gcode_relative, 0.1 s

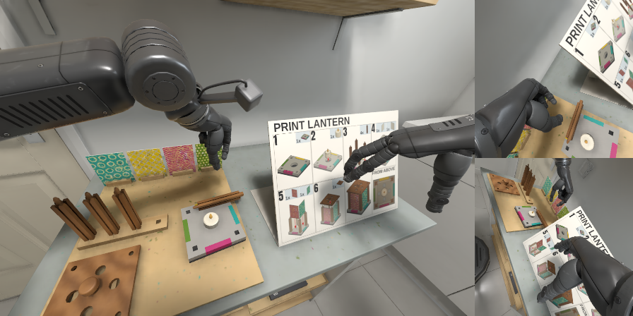R 356 -318 207, 0 0 -100, 71 71 0, 96, tips 15 -12 123, 21 106 124, 4 106 125, -13 107 122, -28 104 102. L 514 -42 180, -1 -5 -100, -88 48 -1, 14, tips 15 -26 125, 15 -67 126, 6 -44 75, -10 -40 66, -22 -39 59. Base. Head -10 21. Camera 214 -19 398, 80 -17 -58, -18 -98 4

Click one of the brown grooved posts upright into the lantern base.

T2 G91 G1 X-1.0 Y4.5 Z-5.8 A-2.8 B0.5 C2.8 S14.5
